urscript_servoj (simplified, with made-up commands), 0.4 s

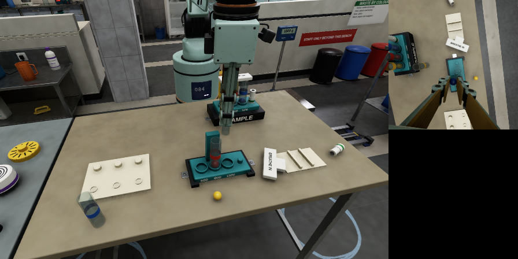R joints 7 32 98 0 51 -80, 793 -94 1055, -2 0 -100, 96 -29 -2, 23. Torso joints 112. Base. Camera 1230 -269 1369, -77 15 -61, 21 98 -2
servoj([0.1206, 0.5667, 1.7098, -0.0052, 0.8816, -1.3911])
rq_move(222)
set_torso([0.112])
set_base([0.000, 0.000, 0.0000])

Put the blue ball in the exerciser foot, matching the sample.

servoj([0.1087, 0.6221, 1.6938, 0.0019, 0.8226, -1.5017])
rq_move(226)
